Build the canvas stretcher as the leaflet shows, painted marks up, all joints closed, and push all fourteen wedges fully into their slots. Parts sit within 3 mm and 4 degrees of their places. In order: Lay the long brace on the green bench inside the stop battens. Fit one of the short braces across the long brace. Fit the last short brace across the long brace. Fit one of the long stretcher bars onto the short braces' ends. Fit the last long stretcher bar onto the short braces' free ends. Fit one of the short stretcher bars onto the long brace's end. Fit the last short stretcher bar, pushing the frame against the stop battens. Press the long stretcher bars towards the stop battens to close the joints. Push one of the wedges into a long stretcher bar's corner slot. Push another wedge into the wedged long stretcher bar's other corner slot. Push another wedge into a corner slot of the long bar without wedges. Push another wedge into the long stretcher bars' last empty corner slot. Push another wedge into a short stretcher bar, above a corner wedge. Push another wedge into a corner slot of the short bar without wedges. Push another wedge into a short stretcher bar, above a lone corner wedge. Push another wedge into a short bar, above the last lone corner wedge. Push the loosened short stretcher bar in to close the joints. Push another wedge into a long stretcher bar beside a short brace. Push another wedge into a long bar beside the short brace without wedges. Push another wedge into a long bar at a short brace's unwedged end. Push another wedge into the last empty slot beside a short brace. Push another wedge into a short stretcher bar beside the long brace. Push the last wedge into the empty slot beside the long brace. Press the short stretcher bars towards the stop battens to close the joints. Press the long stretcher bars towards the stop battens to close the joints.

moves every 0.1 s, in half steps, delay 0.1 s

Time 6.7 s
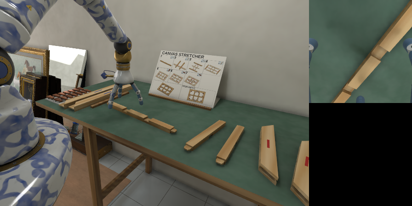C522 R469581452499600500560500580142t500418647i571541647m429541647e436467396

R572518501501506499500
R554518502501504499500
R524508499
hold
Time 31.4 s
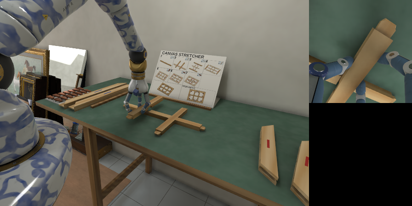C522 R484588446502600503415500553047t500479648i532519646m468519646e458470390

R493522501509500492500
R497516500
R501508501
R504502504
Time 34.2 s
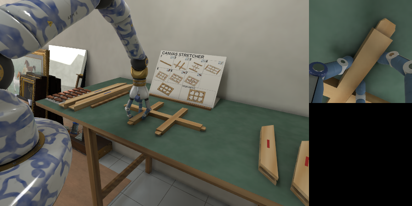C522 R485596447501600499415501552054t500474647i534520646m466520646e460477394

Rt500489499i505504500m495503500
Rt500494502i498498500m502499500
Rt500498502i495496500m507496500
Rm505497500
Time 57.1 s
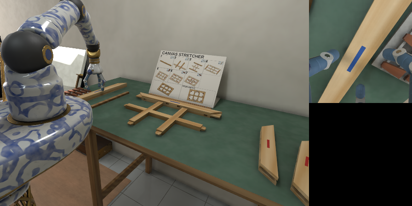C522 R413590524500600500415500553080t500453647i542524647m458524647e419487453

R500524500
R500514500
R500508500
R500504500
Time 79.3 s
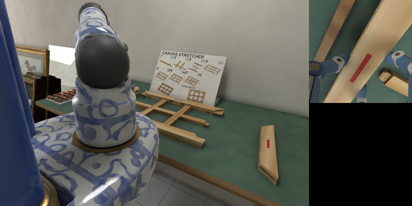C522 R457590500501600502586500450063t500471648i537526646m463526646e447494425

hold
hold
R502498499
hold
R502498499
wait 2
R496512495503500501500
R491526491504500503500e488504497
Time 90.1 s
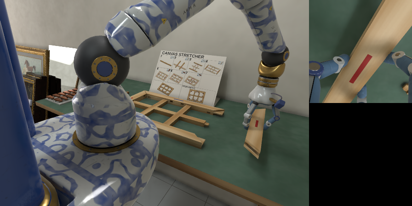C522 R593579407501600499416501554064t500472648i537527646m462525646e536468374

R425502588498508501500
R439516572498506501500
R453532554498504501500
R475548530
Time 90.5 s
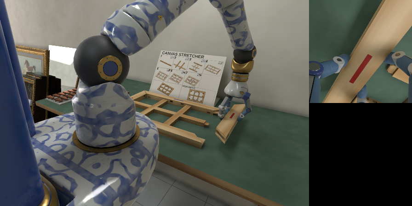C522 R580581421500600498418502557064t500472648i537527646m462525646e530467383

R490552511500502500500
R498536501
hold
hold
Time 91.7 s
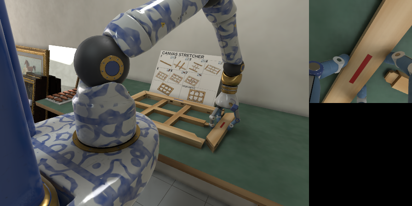C522 R575594425499600497418501557064t500472648i537527646m462525646e532474389

R493498499
R496500497
R497500495498498501500
R496498497498496501500
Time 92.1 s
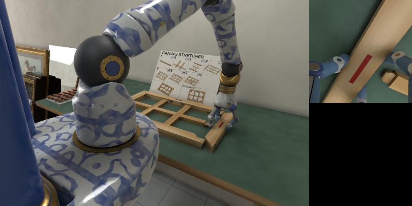C522 R574594425499600497418501557063t500472648i537527646m462525646e532473389

R494498501498494501500
R493500503498494501500
R492500506500494500500
R486498509
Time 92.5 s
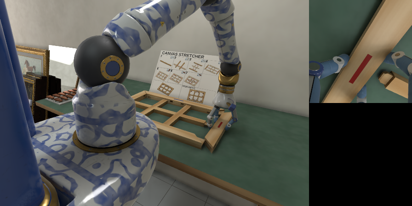C522 R573594426500600497415501553063t500471648i537527647m462525646e531473390

R484498512
R483500515
R482500513
R480498514
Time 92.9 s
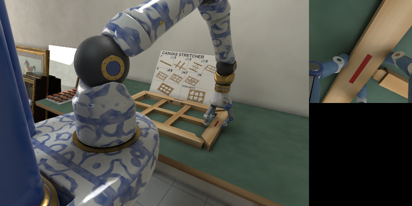C522 R569594428500600497415501553063t500471648i537527647m462524646e530472391

R480498514
R480498514
R482498513
R488498508
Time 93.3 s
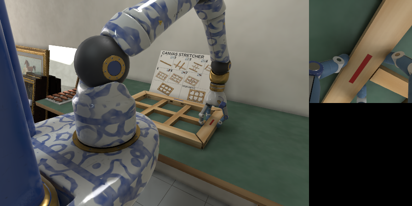C522 R565594431500600497415501553063t500471648i537526647m462524646e527471393

hold
hold
hold
R484500512499498503500
R465500524
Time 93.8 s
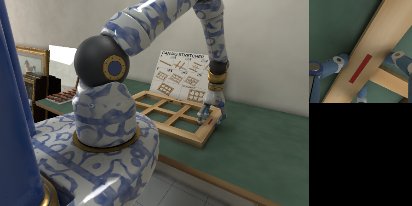C522 R564594432499600497415501553063t500471648i537526647m462524646e527471394

R450500531498500501500
R449500532498500501500
R450500531
R452500530
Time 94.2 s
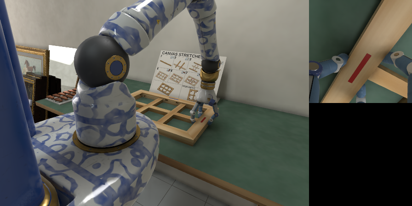C522 R556594437499600496415501553063t500470648i536525647m463523646e523470397

R452500530
R454502529
R462502523497500504500
R473500518
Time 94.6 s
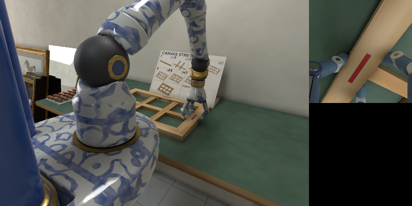C522 R546594443499600496415501553063t500469648i536525647m463522646e518470401

R485502510
R489502505
hold
hold
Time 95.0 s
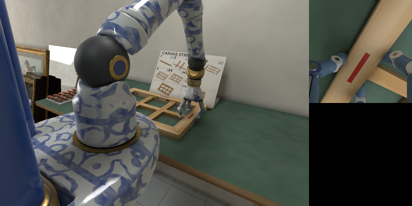C522 R544594444498600495415501553062t500468648i536523647m463521646e517470402

Rt500491500i506504500m494503500
Rt500482499i510506500m490506500
Rt500482499i514509499m486509499
R498502501500500500500t500482498i505504500m494505500
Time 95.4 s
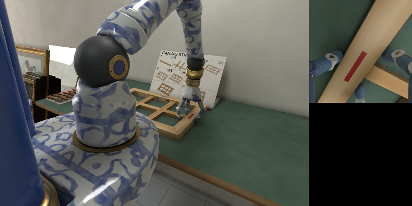C522 R542594445497600495415500553085t500452648i544528647m455526646e517470402

Rt500493499i499498500m502500501
Rt500503499i496496500m505497501
Rt500508500i497496500m505497501
hold
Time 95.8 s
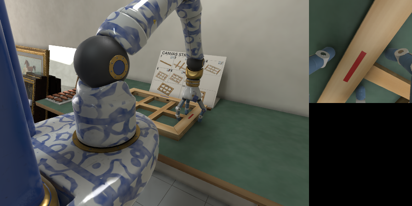C522 R543595445498600495415500553085t500449647i543526646m456525647e517470402

Rt500504500
hold
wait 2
R500478500
R500456500
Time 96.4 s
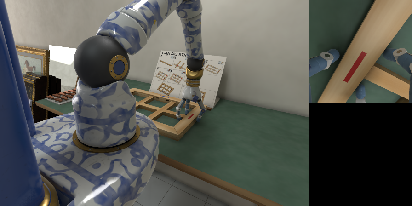C522 R543594445498600495415500553080t500453647i543525647m458524647e516469402

R499442498
R499444498
R500464500500500500500
hold
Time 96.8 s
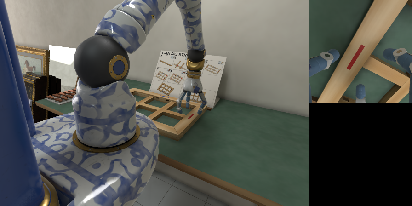C522 R543583445498600496415501553080t500453647i543525647m458524647e514463398

hold
hold
hold
B500504500
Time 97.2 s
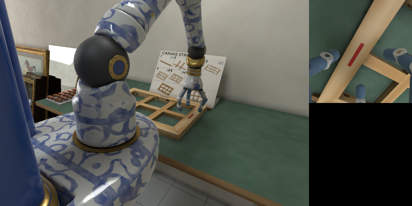C522 R543582445498600495415501553080t500453647i543525647m458524647e514463398

B500512500
B501520500
B501528500
B501536499
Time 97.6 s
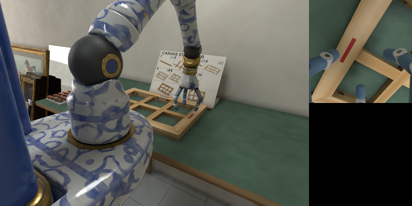C522 R536582449498600496415500553080t500453647i543525647m458524647e507463402

B501542499
B501546499
B501550499
B501554499
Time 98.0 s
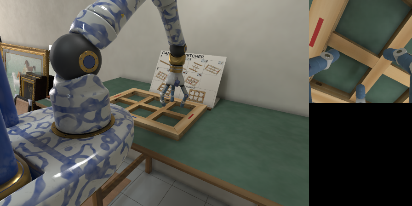C522 R520582460498600496415500553080t500453647i543525647m458524647e491463413

B501555500
B502554500
B502552499
B501548499
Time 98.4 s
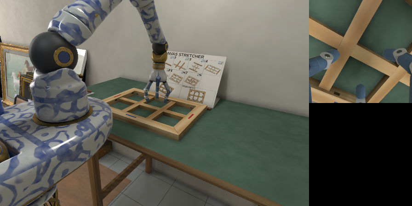C522 R501582473498600495415501553080t500453647i543525647m458524647e472463426

B501543500
B501537500
B501530499
B500522499
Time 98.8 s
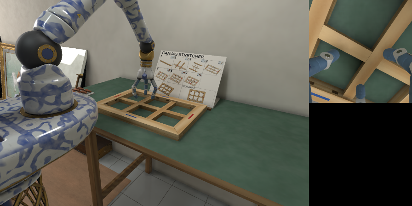C522 R488582482498600495415501553080t500453647i543525647m458524647e459463435

B500514500
hold
hold
hold
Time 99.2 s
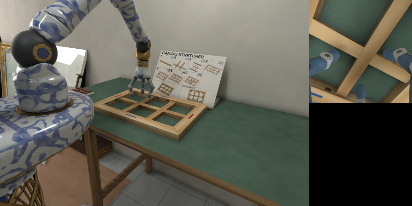C522 R486582483498600496415501553080t500453647i543525647m458524647e456463437

hold
hold
hold
hold
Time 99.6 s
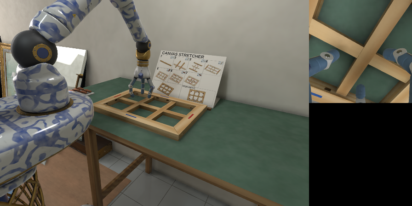C522 R485582483498600496415500553080t500453647i543525647m458524647e456463437

hold
hold
E497500
E478500
E448500
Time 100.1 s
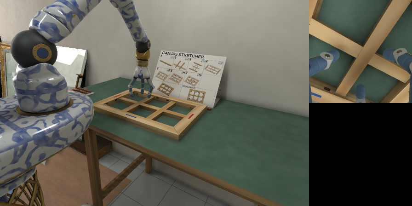C522 R485582483498600496415501553080t500453647i543525647m458524647e456463437

E417500
E397500
E397500
E417500
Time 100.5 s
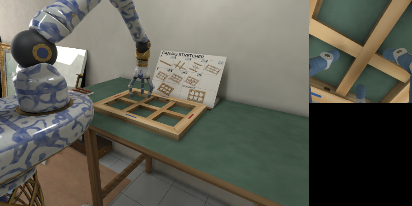C522 R485582484498600496415501553080t500453647i543525647m458524647e456463437

hold
hold
hold
hold
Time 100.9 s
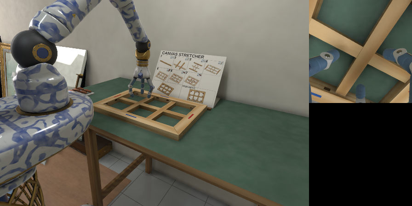C522 R485582483498600496415500553080t500453647i543525647m458524647e456463437

hold
hold
hold
R499502483500542500500
R497502461500584500500
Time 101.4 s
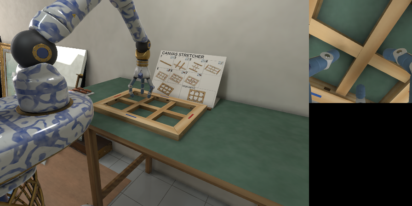C522 R485582483498600496418500557080t500453647i543525647m458524647e456463437

R496502451500598500500
R496502451498600499500
R497502454498600499500
R497500454498600499500
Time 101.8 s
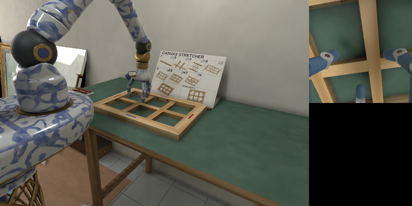C522 R485583472496600499477500597080t500453647i543525647m458524647e452459435

R495502453500600500500
R495502453500600500500
R497502454499600502500
R495502453497600501500
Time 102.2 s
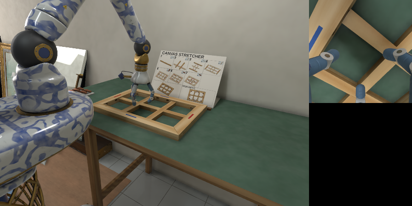C522 R484583462496600503551500586080t500453647i543525647m458524647e449455432

R495502453498600499500e479488499
R495502453500600500500e480490498
R497502454500600500500e486492496
R497502454497600501500
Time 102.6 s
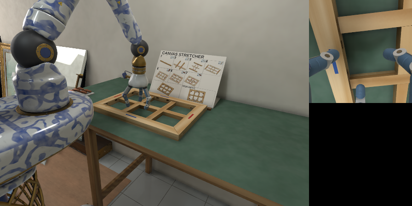C522 R483583451498600505596500527080t500453647i543525647m458524647e445452431

R495502453497600501500
R497502454498600499500
R496502456498598499500
R496502456497598501500
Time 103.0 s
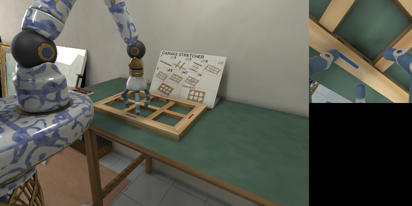C522 R483583439502600505584501445080t500453647i543525647m458524647e441450430

R498502457497594501500
R498502457497594501500
R498502457498594503500
R497502459498592503500
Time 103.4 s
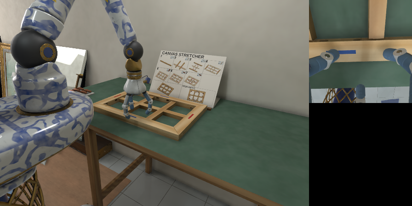C522 R483584429503600502528501404080t500453647i543525647m458524647e440451432

R497502459498590503500e497514521
R498504460498588503500
R496514463498582503500
R498522468500572504500
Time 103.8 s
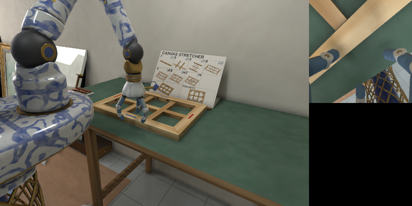C522 R482585419501600500463501407080t500453647i543525647m458524647e441454436

R500516481499542502500
hold
hold
R500500504500500500500
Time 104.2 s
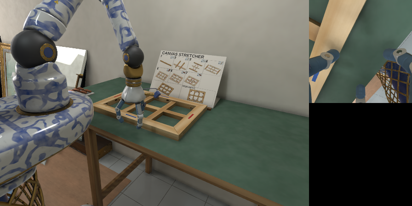C522 R482587416500600500446500416080t500453647i543525647m458524647e443456437

hold
Rt500511500i491495500m509495500
R499500502t500516501i489494501m511494501
Rt500516501i489494501m511494501
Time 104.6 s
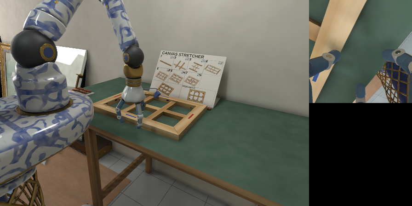C522 R482587416500600500446500416065t500463647i537521647m464521647e443456437

Rt500516500i490494501m511494500
Rt500511499i489494500m511493499
Rt500507499i489494499m510494499
hold
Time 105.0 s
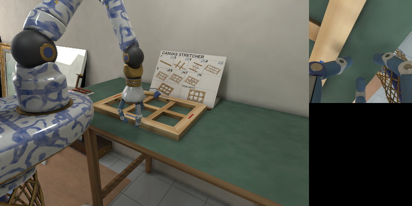C522 R482587416500600500446500416035t500478647i524514647m477513647e443455437

Ri496497499
hold
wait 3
R497502505
hold
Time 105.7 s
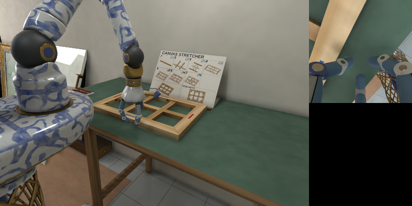C522 R482587416500600500446500416029t500479647i520511647m480512647e443456437

hold
R498500503
hold
R501502503
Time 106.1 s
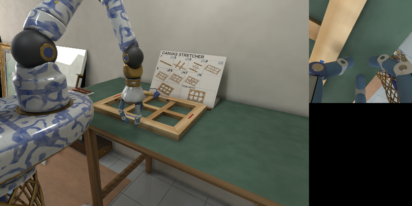C522 R481587417500600500446500416029t500479647i520511647m480512647e443455437

R503512499
R506524497500498500500
R505530499
R503526502
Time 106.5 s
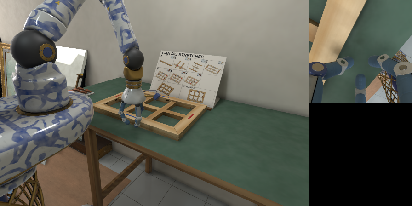C522 R482591416500600500446500416029t500479647i520511647m480512647e448458438

R502516508
R506506513
R509500517
R509498517
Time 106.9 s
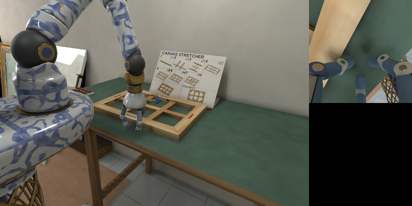C522 R483594418500600500446500416029t500479647i520511647m480512647e449460440

R509500517
R508502514t500498501
Rt500494502
R503500506t500488504
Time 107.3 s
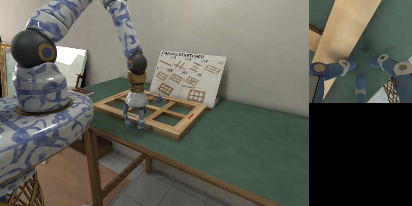C522 R485593420500600500446500416025t500485645i520511647m480512647e448461441

Rt500483505
Rt500478506
Rt500475506
R495496497t500473506
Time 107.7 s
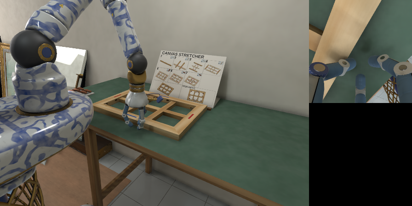C522 R485593419500600500446500416026t500482645i520511647m480512647e448461440

R488486486500498500500t500473505
R482466494500490500500
R480450514500476500500t500492500
R461460542497446501500t500511497
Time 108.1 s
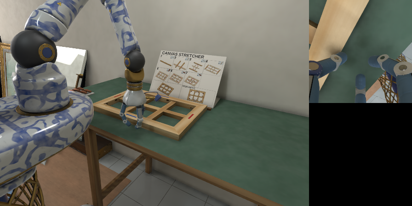C522 R482588418500600501451501413042t500459651i520511647m480512647e442454436

R440482562497416501500t500519497
R428496574500400500500t500515498
R428500574500398500500t500508499
R429500572499398502500
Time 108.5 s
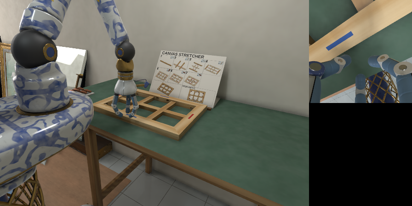C522 R469584431501600500512500401030t500477647i520511647m480512647e430448433

R428500571501398503500
R428500571502398501500
R427500568502398501500
R423500568499398502500
